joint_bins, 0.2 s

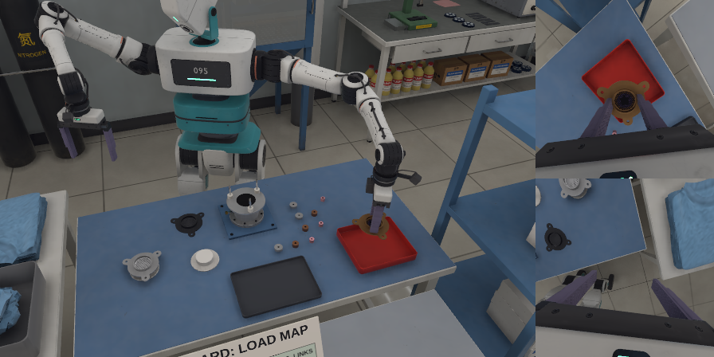R joints -26 130 23 115 -61 68 -144, 395 -321 226, 0 0 -100, 0 -100 0, 128. L joints 95 65 -108 53 100 -81 -107, 479 603 116, 0 0 -100, 100 -6 0, 57. Torso joints 388. Base. Camera 1463 395 1068, -77 -10 -63, -13 99 0

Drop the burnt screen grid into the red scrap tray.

128 128 128 128 128 128 128 255 110 122 128 117 135 144 122 93 128 128 128 128
